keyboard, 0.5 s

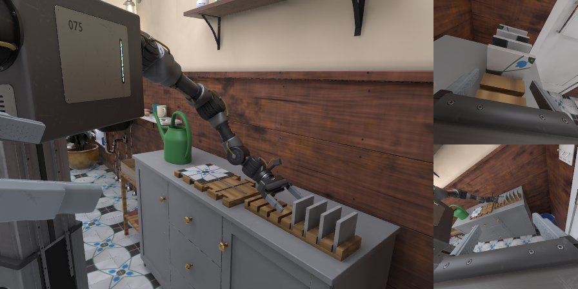R -138 70 221, 57 34 75, 71 26 -66, 110. L 268 432 888, 56 40 -73, -79 0 -61, 110. Base. Camera 505, 0 24 97, 100 -2 0

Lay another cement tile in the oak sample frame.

L> d19 f13 s26
